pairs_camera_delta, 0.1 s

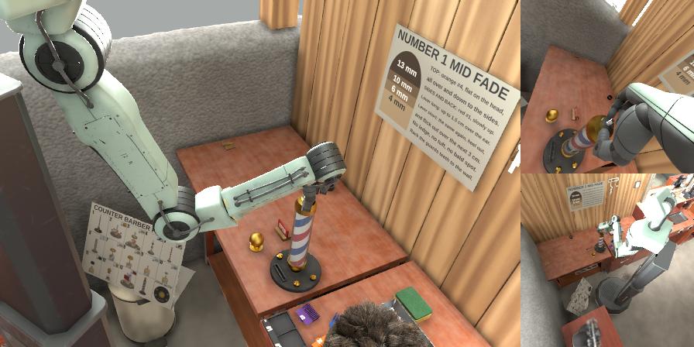R 129 71 1131, -4 76 64, 17 -63 76, 15, tips 26 32 128, 23 80 130, 8 53 89, -13 48 80. Base. Camera 1836, 5 -77 -64

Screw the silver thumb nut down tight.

position x=+1 y=+2 z=+2 rotation rx=+2.0 ry=+0.3 rz=-0.3 grip=+1 thumb thumb_x=-4 thumb_y=-1 thumb_z=+1 index index_x=+0 index_y=+0 index_z=+1 middle middle_x=+0 middle_y=+0 middle_z=+0 ring ring_x=+0 ring_y=+0 ring_z=+0 | base forward=+0 left=+0 turn_left=+0.0
